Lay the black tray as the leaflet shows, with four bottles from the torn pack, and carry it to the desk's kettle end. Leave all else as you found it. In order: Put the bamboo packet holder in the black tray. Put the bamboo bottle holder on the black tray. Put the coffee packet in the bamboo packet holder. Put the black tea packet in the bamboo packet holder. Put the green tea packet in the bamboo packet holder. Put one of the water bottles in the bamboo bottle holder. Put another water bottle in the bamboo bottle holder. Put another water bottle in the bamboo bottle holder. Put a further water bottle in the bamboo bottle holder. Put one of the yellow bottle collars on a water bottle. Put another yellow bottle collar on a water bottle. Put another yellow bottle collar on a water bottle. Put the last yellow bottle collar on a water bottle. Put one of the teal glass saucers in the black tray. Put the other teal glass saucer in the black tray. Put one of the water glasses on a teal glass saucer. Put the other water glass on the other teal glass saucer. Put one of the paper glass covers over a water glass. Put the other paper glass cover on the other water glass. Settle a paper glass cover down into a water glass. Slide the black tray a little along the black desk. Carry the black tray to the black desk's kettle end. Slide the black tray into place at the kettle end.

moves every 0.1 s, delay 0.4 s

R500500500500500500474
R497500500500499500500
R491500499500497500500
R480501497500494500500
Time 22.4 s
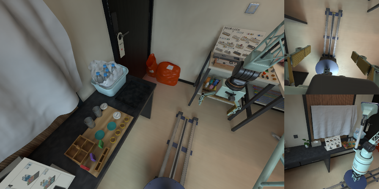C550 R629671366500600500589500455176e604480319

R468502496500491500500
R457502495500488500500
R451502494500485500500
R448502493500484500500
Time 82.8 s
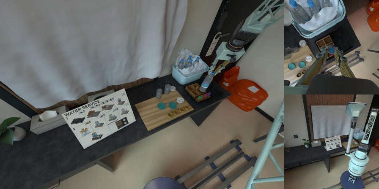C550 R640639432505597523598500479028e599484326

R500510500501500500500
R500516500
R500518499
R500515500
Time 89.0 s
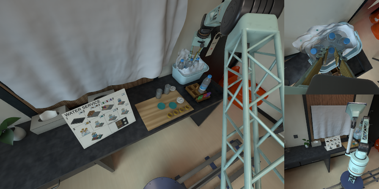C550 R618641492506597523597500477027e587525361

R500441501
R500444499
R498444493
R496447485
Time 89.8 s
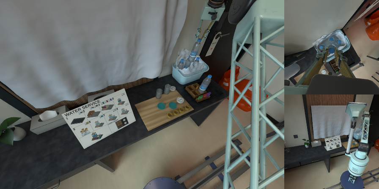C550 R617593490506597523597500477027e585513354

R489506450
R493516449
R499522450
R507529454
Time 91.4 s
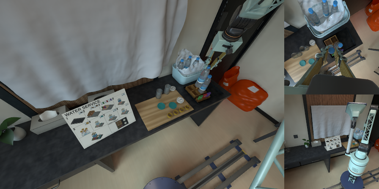C550 R625627426506597525597500477027e588474318

hold
hold
hold
hold
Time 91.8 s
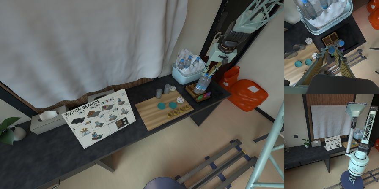C550 R625638425506597524597500476027e590478322

R499500499501500500500
R499502499502500500500
R500506499
R500510500501500500500
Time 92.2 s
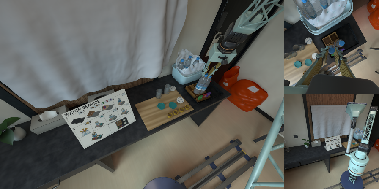C550 R625638425506597524597500476027e590478322

R500516500
R500518500
R500515499
R500511500500500500512
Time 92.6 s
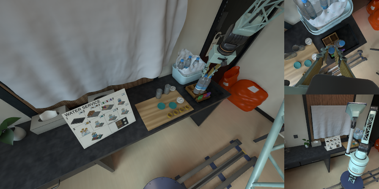C550 R625640425506596526597500476027e590479323

hold
hold
hold
hold
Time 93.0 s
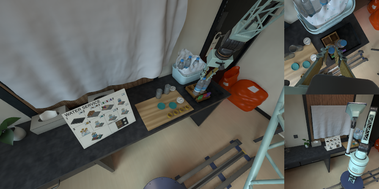C550 R625648425506596526597500477027e592482326

hold
R500494500
R500487502
R501477510
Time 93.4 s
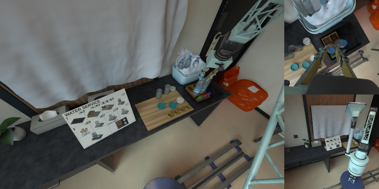C550 R625648425506596526597500477040e592482326

R504474523500500499503
R507481538501501499500
R508492549502502499500
R510499555503501499500
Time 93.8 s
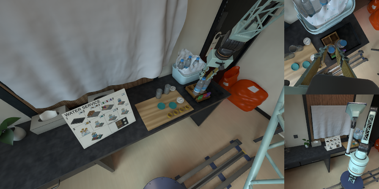C550 R625644426506596526597500476040e591480325

R510500556504501499500
R510499556505501499500
R510500556505501499500
R510499556505502498500
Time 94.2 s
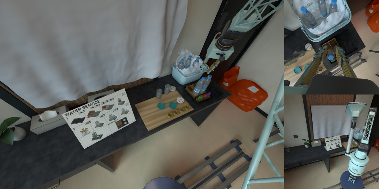C550 R628637443507596527597500475043e591487332

R510499556506502498500
R509499557506501498500
R510500555506501499500
R509501552505501499500
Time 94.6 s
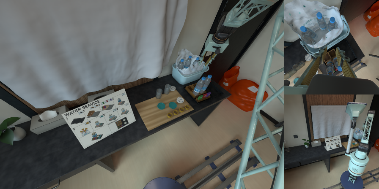C550 R632637466508595530597500474043e593501344

R509502546505501498500
R506505531505501498500
R503510516
R501508506
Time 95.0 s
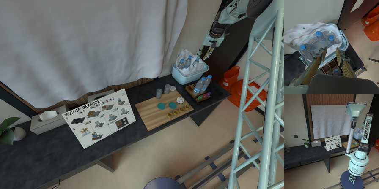C550 R635636488510594533596500472043e595519356

hold
hold
hold
hold
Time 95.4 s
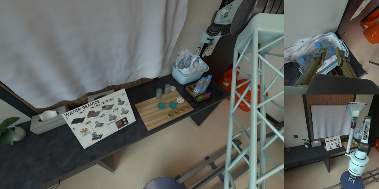C550 R637638500511593535596500471043e595528361

hold
hold
hold
R500505500
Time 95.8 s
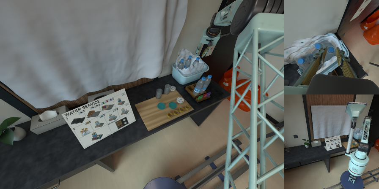C550 R637639500512592537596500471043e595527360

R500510501
R500518502
R500522502
R500521501
R500514501
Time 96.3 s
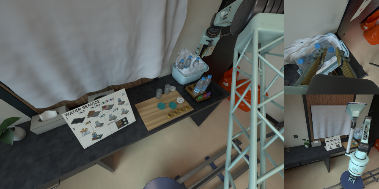C550 R637641500512592537596500471043e595528361

R500505501
hold
R500500500500500500482
hold
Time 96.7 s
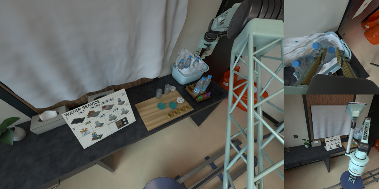C550 R637649500512592537596500471043e595532363

hold
hold
hold
R500500500500500500496
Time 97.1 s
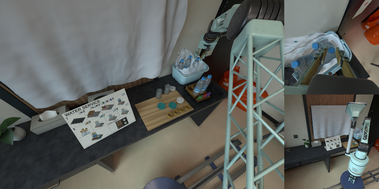C550 R637649501512592537596500471028e595532363

hold
hold
R500494500
R500486500
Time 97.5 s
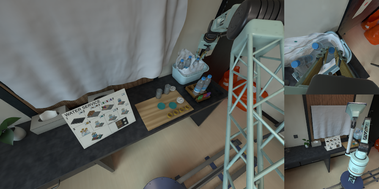C550 R637649501512592537596500471027e595532363

R500472500
R500459500
R500448500
R500445500501500500500
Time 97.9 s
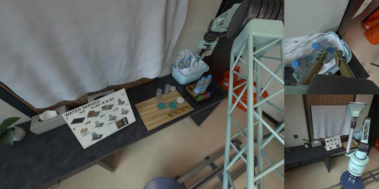C550 R637647500512592537596500471027e595531362

R500444500
R500444500
R500444501
R500445499
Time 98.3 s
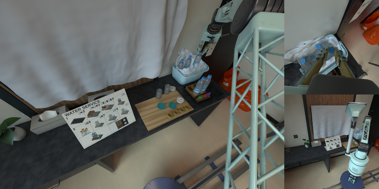C550 R637628500511592536596500471027e594525359

R500445493
R499449485
R498455472
R497463461
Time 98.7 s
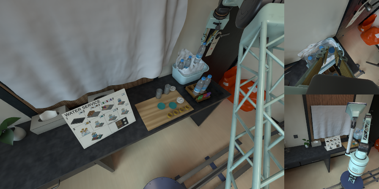C550 R637604500511592536596500471027e594520356

R497474453
R496484450
R496500450
R495513450
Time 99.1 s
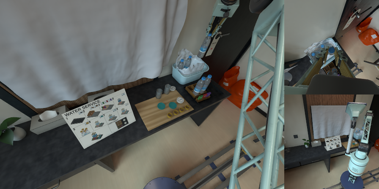C550 R637586490512591539596500471027e591501344

R496526454
R497533458
R498539464
R497543467
